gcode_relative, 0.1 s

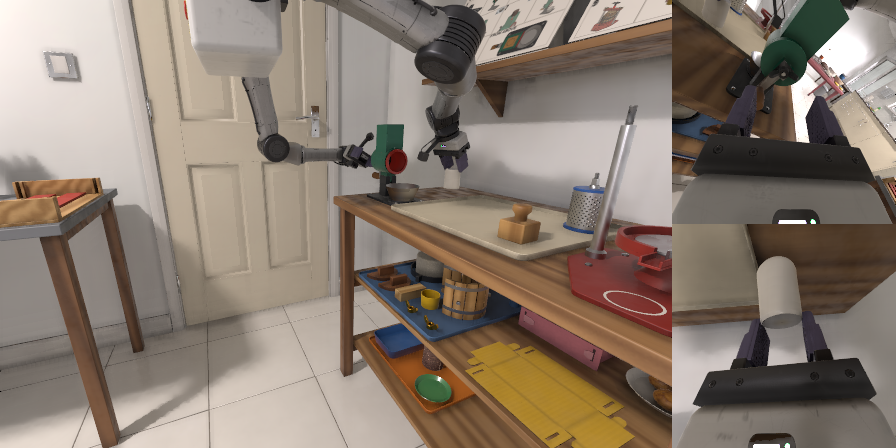R 633 -41 852, 49 13 -86, -26 97 0, 42. L 438 220 864, 8 -100 1, -86 -7 51, 62. Base. Camera -23 -861 953, 29 91 -29, 95 -30 0

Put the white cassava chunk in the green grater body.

T1 G91 G1 X-11.6 Y-2.2 Z12.7 A0.0 B0.0 C0.9 S32.4
